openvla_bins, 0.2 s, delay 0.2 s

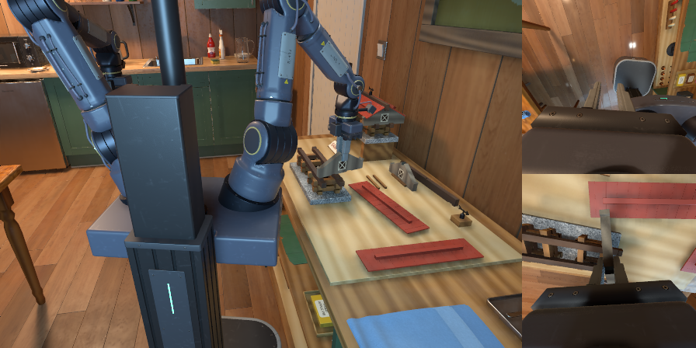R 259 -58 1111, 1 90 44, 42 40 -82, 16. L -476 -207 1171, 1 90 44, 99 3 -10, 29. Base. Camera 610, -1 -90 -44

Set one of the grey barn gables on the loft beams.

122 130 125 129 141 134 0 128 128 128 128 128 128 67 128 128 128
